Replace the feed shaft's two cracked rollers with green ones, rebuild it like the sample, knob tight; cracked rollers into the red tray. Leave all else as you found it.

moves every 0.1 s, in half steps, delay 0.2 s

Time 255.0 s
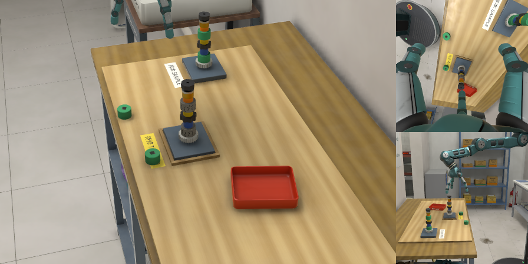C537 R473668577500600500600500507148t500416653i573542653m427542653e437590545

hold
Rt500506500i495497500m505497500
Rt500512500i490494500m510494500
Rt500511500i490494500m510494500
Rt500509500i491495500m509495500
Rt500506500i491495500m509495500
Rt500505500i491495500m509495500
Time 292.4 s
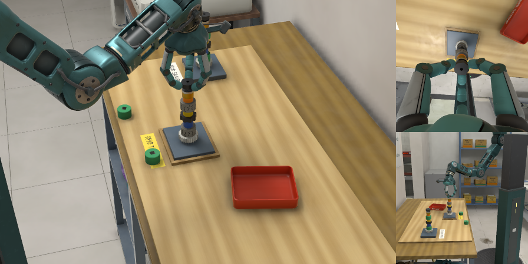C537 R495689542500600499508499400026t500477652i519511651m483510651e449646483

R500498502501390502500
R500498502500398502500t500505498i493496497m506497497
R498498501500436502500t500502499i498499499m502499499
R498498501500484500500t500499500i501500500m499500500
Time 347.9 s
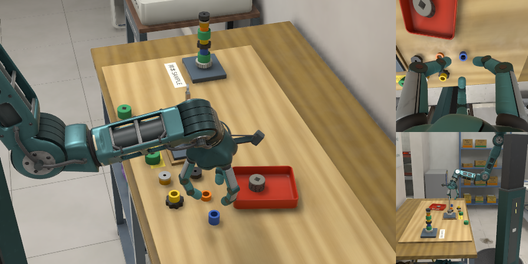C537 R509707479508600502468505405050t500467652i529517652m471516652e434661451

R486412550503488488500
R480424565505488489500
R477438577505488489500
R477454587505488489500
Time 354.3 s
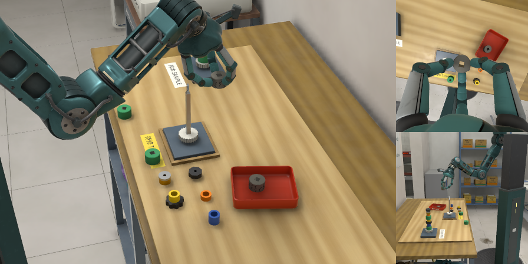C537 R514676523528595515498516401030t500472652i524514652m487507652e446654468

R578514430496502507500
R577528434497502505500
R570546441497500503500i492496497
R557568450497500503500t500506498i491495496m505497498
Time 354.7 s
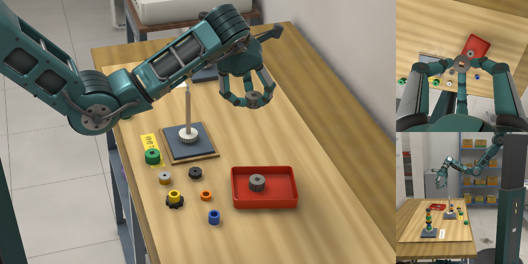C537 R531680508523597512497513401030t500472652i524514652m487507652e458647464

R544582463497500503500t500507498i490495496m506496497
R528586476i490494496
R513580487t500508497
R503558495
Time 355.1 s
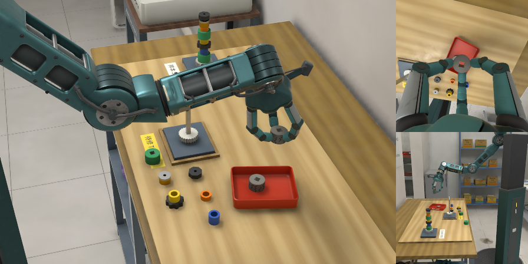C537 R542697499520597511497512401029t500472652i523514652m488507652e465642460

R500532498
R500512500t500506498i491495497m504497498
Rt500505498i493496497m503498498
hold
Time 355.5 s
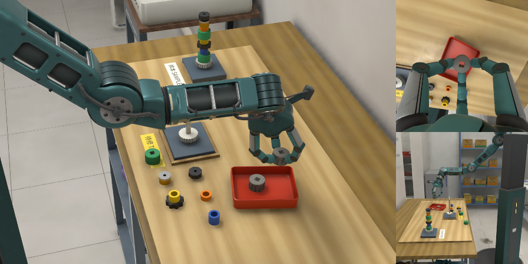C537 R542705498520597511496511401029t500473652i523514652m488507652e466641460

hold
R498504500
R498514500e500514500
R500530500e502530500
R500540500e502540500
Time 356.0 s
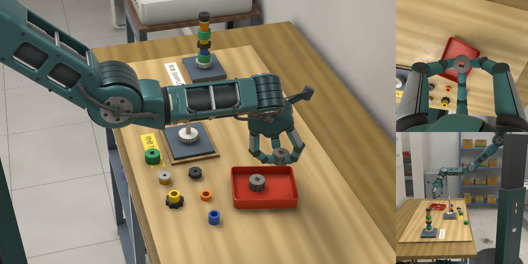C537 R542707498520597511497512401030t500472652i524514652m487507652e466642460

R500540500e500540500
R500530500e500536500
Re500520500
hold
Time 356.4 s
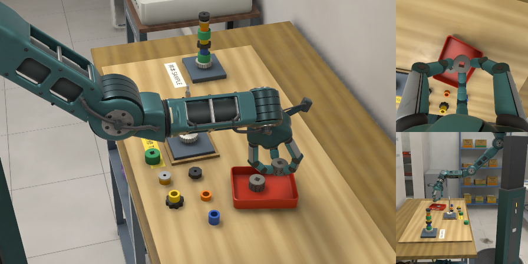C537 R542715498520597511497512401030t500472652i524514652m487507652e466651460

hold
hold
hold
R502512500
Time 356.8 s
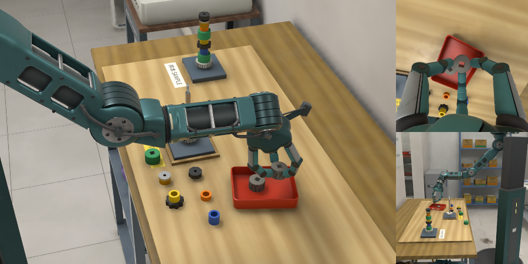C537 R542715498520597511497512401030t500472652i524514652m487507652e466651460

R500526502
R500538502
R500546500
R500540500
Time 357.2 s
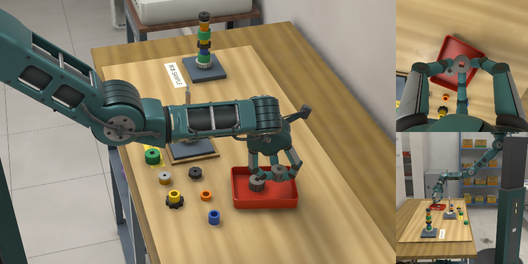C537 R542719499520597511497512401030t500472652i524514652m487507652e467650461

R500528500t500507498i491495496m504497498
R498518500t500506498i493496497m503498498
R499508498t500504499i495497498m503498499
R500502500500502502500t500501500i498499500m501499500
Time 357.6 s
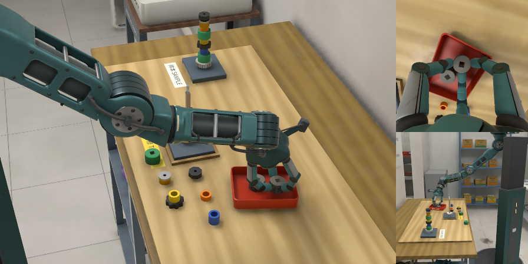C537 R542727499520597511497511401029t500472652i523513652m487507652e471646461

R500500500t500499500i501500500m499500500
Rt500499500m499501500
Rt500498500i501501500m498501500
Ri502501500m498501500
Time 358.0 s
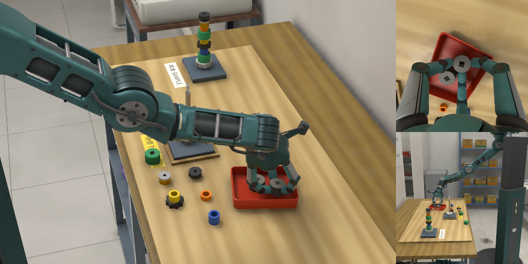C537 R542728498519598510496511401032t500471652i525514652m487508652e472645462

R500500500m498501500
Rm497502500
Ri499500500m492505500
R500498500t500499500i500500501m489506500
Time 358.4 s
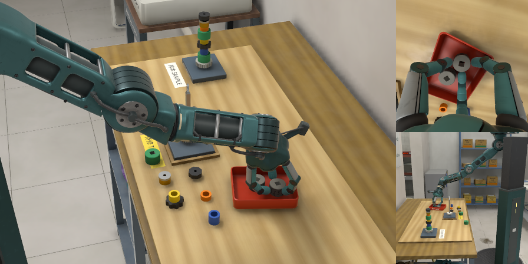C537 R542728498519598510496511401036t500469652i527515652m484509652e472645462

R500486500t500498500i502501500m489506500
R500470500i502501500
R500444500m496502501
R496426501
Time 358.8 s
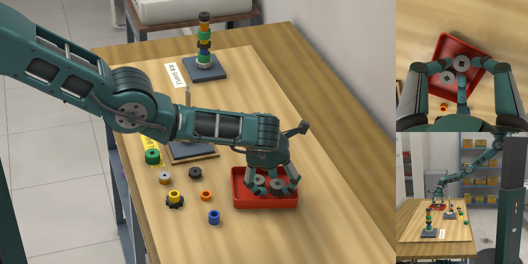C537 R542725499520598510496511401045t500468652i527516652m474515652e470648461

R485436505498496500500
R470456513498494501500
R444478526497490505500
R420494534494484507500
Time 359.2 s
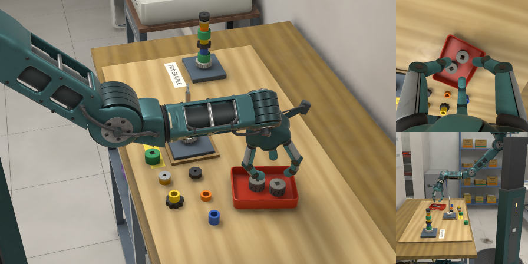C537 R539711500519598510498510401048t500467652i528516652m471517653e463654461

R404500539494480507500
R400500542494480509500
R400500542494480509500
R401500544494478509500
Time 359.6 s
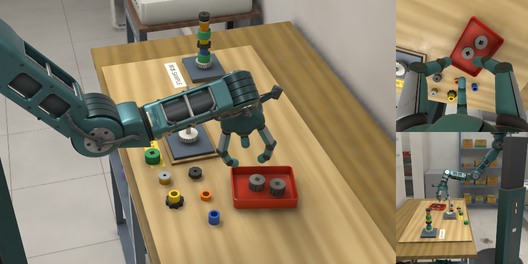C537 R522710507514599508509507401049t500467652i528516652m471516653e452662463

R401500544494478509500
R400500542494480509500
R398500541494480509500
R401502542494480509500
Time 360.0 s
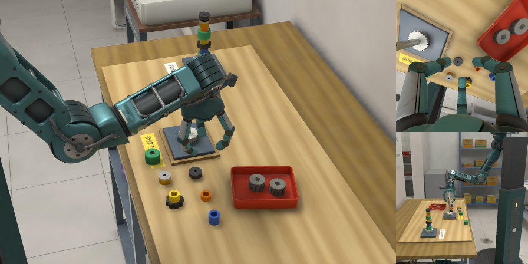C537 R499710517507600505525503403049t500467652i528516652m471516653e441667466

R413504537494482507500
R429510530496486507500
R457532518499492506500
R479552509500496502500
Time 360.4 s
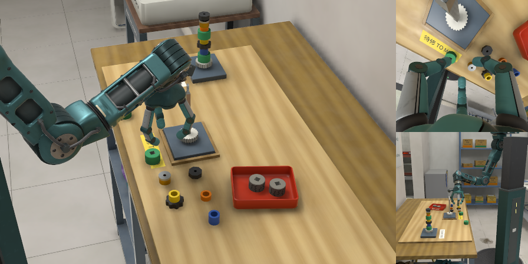C537 R479711525502600500538500408049t500467652i528516652m471516653e434669469

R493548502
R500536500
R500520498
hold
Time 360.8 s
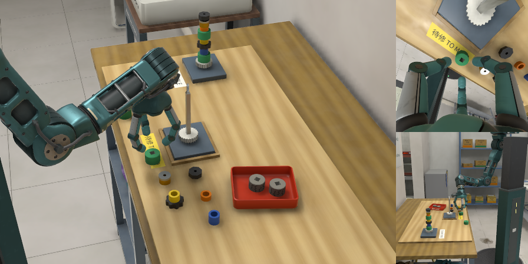C537 R474720527500600500541500409049t500467652i528516652m471516653e432670468

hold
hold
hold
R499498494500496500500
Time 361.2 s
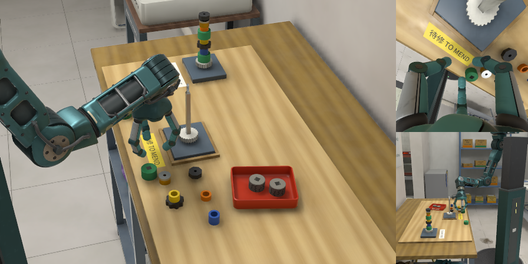C537 R474722527500600500541500409049t500467652i528516652m471516653e432670468

R499498485500488500500
R498500473500480500500
R497500460500472500500
R496500456500468502500
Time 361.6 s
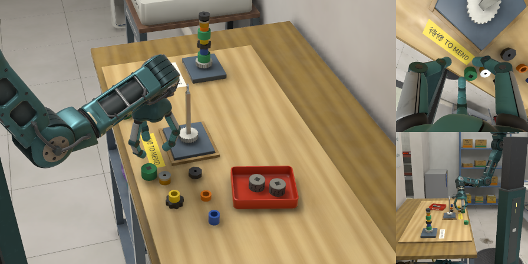C537 R474722525500600500546500411049t500467652i528516652m471516653e431670467

R496498458500468502500
R497500468500476500500
R499500479500486500500
R498500491
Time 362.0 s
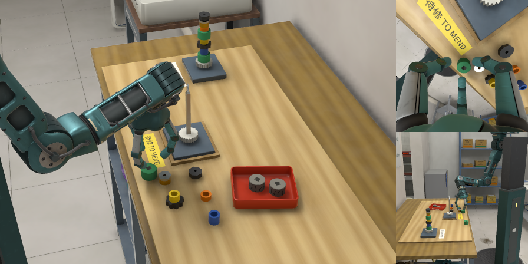C537 R473721516500600500565500424049t500467652i528516652m471516653e431671464

R499500498498498500500
hold
hold
R500514500t500502500i499499500m502499500
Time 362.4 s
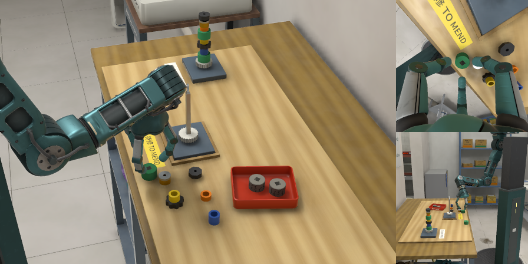C537 R473722514500600500569500428049t500467652i528516652m471516653e431671463

R500528500i496498499m504497499
R500532498t500501500i499499500m501499500
R500528500t500502500i497498499m504498499
R500516500t500500501i501501500m499501500
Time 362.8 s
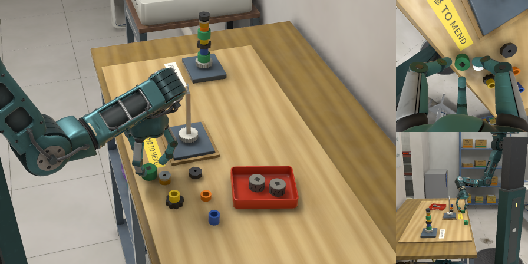C537 R473725514500600500569500427044t500469652i526515652m474515652e431671463

hold
Rt500499500
Rt500503500i499499501m502499501
Rt500506500i497498501m504498501
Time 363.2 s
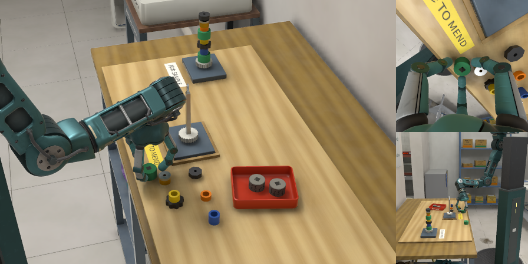C537 R473728514500600500569500427045t500469653i527515652m473515652e431671463

Rm504497500
Rt500506500i495497500m506497500
Rt500506500i495497500m506497500
Rt500506500i495497500m505497500
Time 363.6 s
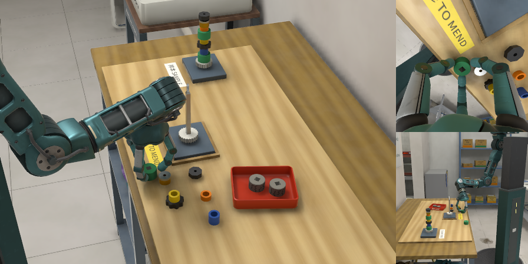C537 R473728514500600500569500427035t500475653i523514653m477513653e431671463

Rt500503499i497498499m504498498
Rt500506497i493496496m508495496
Ri492495496
hold
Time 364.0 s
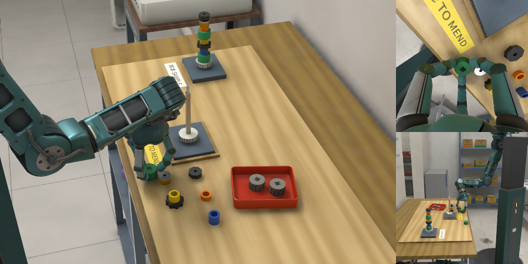C537 R473728514500600500569500427032t500477653i522513653m479512653e431671463

Ri493496497
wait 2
R500496500
R500482500e500482500
R500466500e500464500
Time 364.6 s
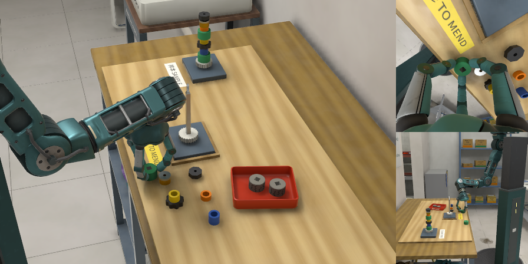C537 R473728514500600500569500427031t500477653i522513652m479512653e431671463

R500456500e500456500
R500458500e500458500
R500466500e500462500
R500482500e500478500
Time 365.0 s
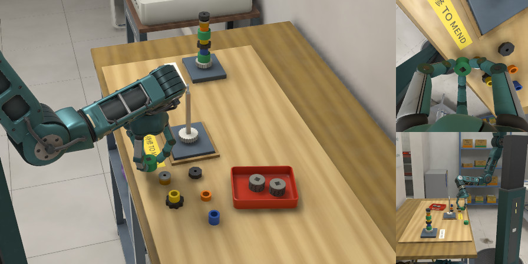C537 R473719514500600500569500427031t500477653i522513652m479512653e431662463

hold
hold
hold
hold
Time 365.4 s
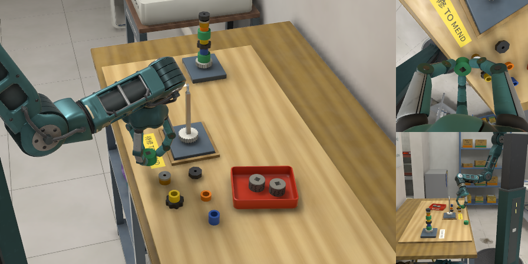C537 R473717514500600500569500427031t500477653i522513652m479512653e431660463

R500486500
R503472503
R511452513500502500500
R517434525500504500500
R525422535500506500500
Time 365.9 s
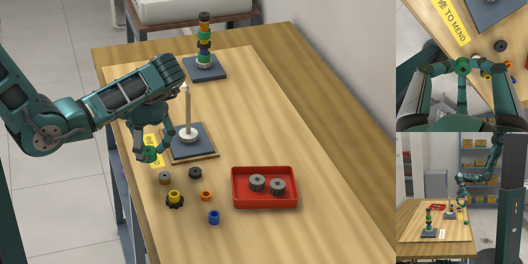C537 R474711515500600500568500427031t500477653i522513652m479512653e432659464

R531416540500508502500
R533416543500508502500
R532416545500506500500
R537424550502506500500
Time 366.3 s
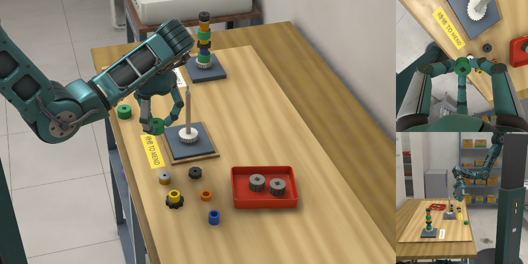C537 R479696522500600500565500424031t500477653i522513652m479512653e441654472

R542436557502506500500
R545458560500504500500
R545480560
R534492545
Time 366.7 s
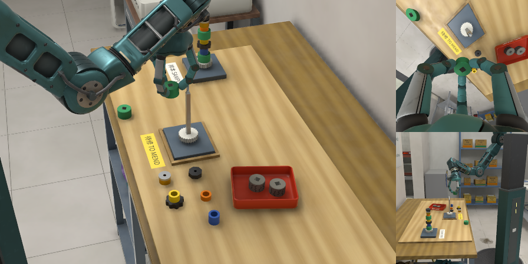C537 R489680535499600500561500421031t500477653i522513652m479512653e452643482

R520498527
R509500513
hold
hold
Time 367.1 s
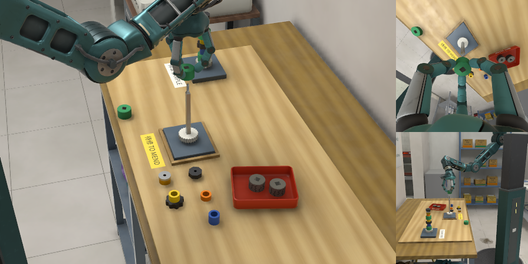C537 R495679543499600500561500421031t500477653i522513652m479512653e457636488

hold
R500512500500502498500
R500524502
R500530502i494497498
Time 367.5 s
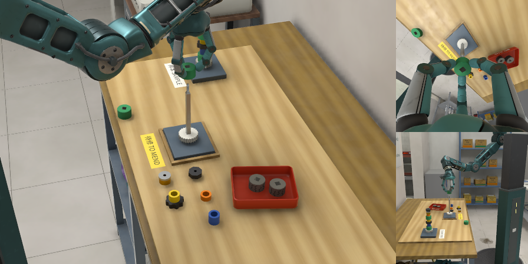C537 R495680543500600500561500421031t500477653i522513652m479512653e456637487

R500532500m507496497
R498532500t500505498
R500532500
R500532500
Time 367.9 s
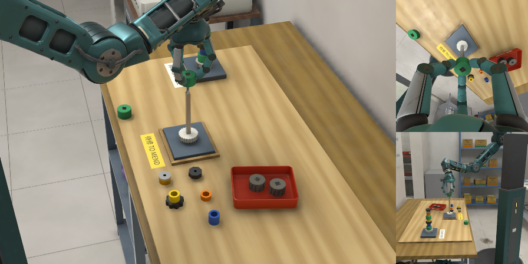C537 R495686543500600500561500420031t500477653i522513653m479512653e455638487

R500536500
R500550500
R500560500
R499552498505500497500
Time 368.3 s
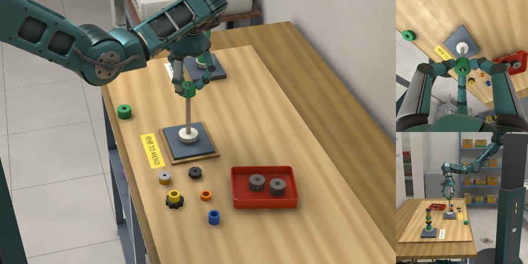C537 R495696543500600500561500420031t500477653i522513653m479512653e455638487

R499540498514500495500
R499536496523500491500
R497534495529500489500
R498532493532500485500
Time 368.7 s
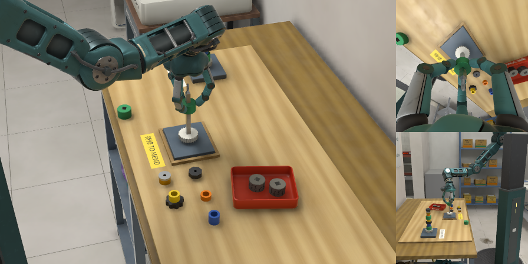C537 R495706543504600509561505421031t500477653i522513653m479512653e452643482

R498532493534500486500
R497530495529500489500
R499526496525500490500i494496498m505497498
R499526498516500494500
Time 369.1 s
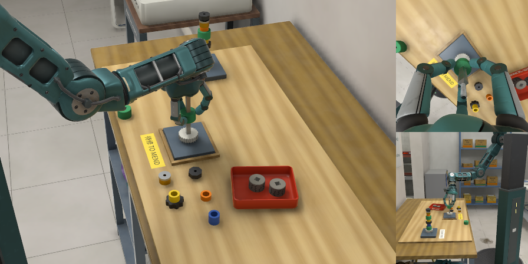C537 R494711542513594530562516423031t500476653i522513653m480512652e444652472

R500530500507500498500
R500532500
R500528500
R500520500
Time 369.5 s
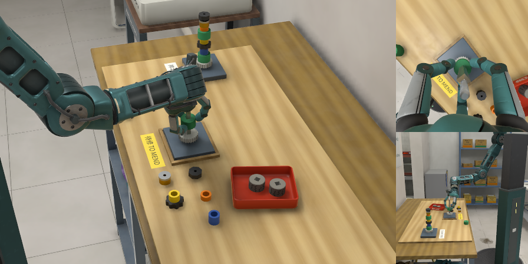C537 R494718542517591539562521425032t500476653i523513653m480512651e443653470

R500512502t500505498i495497498m503498500
Rt500502499i498499499m501499500
R500504502502502500500t500499500i501500500m499500500
Rt500499500i501501500
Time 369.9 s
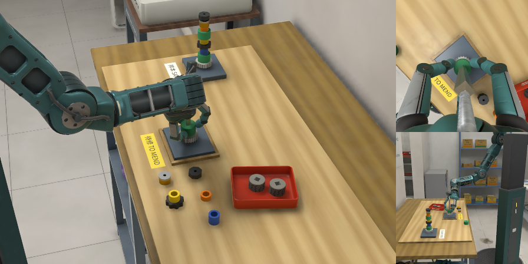C537 R494720542517591539562521425032t500476653i523513653m480512652e443653471

Rt500498500i502501500m499501500
Rt500497500i502501500m498501500
Rt500494500i504502500m495503500
R500500500t500494499i503502499m492504500
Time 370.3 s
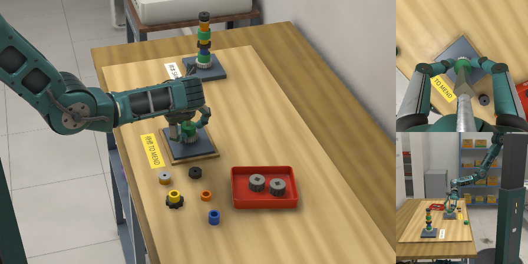C537 R494721542517590540562522424036t500474653i525514653m478513652e443653471

Rm492505500
Rm492504501
Rm493504502
R500500500t500501500m498501501
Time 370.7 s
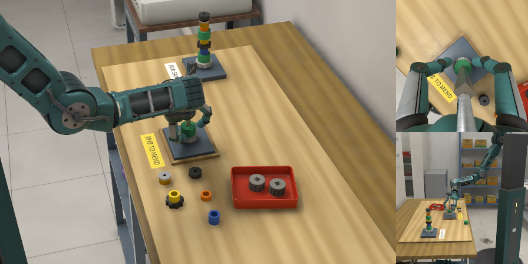C537 R494720542517590540562522424047t500468652i528516653m473515651e443653471

R500488500m503498500
R500474500i499500500
R500448500m503498500
R500422500
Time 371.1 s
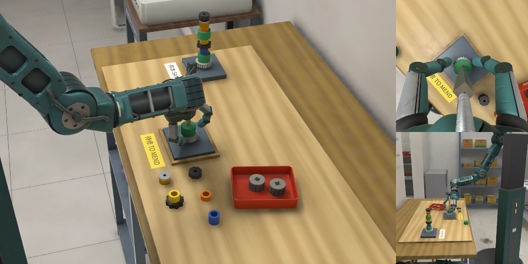C537 R494718542517590540562522424048t500468652i528516652m471517652e442654470

R500402500
R500392500
R500392500
R500396500i499500500m501500500
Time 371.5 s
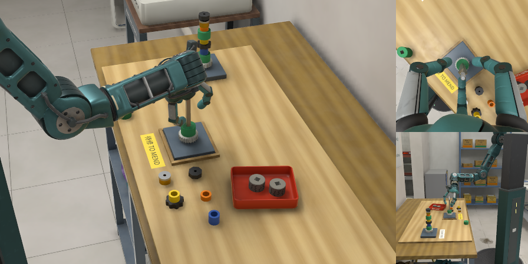C537 R494698542517590540562522424047t500469652i527516652m472516652e441655469

R503418488498504501500t500504500i496498500m504498500
R507446473495510505500
R514472452492516508500t500500501i499500500m501500500
R519492430491524510500t500503499i495497498m505497498
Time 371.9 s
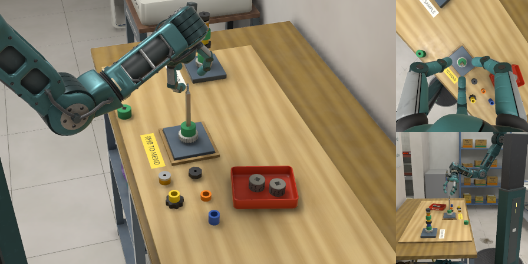C537 R495681540517591538560521423042t500471652i526515652m474515652e443653470

R520502416488530514500t500501500i499500500m501500500
R521504411487532513500t500504499i496498499m504498499
R524504409487534513500t500504499i496498499m504498499
R522504409487534513500t500499500i501500500m499500500
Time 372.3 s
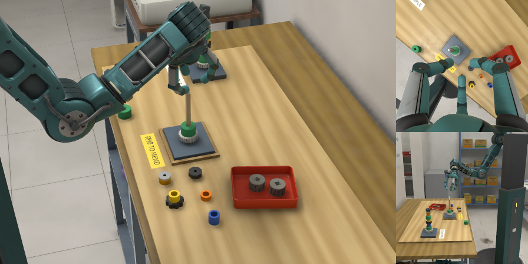C537 R499679524515595528542519411036t500473652i523513652m477513652e443655464

R522506409484534515500t500498501i502501501m498501501
R524508409484532515500t500498501
R526518410487532513500
R524536409487532513500
